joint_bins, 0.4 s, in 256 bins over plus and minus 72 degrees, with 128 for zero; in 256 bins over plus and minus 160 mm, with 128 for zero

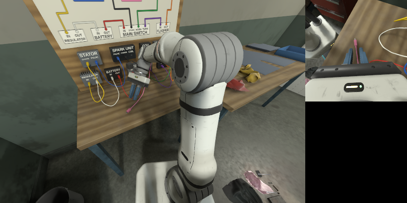R joints -16 14 98 30 92 -132, 421 220 888, -49 37 -79, 61 79 0, 20. Torso joints 221. Base. Camera 5 144 1255, 71 -5 -70, -7 -100 0

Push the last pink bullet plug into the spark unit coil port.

125 128 133 128 124 126 46 128 128 128 128
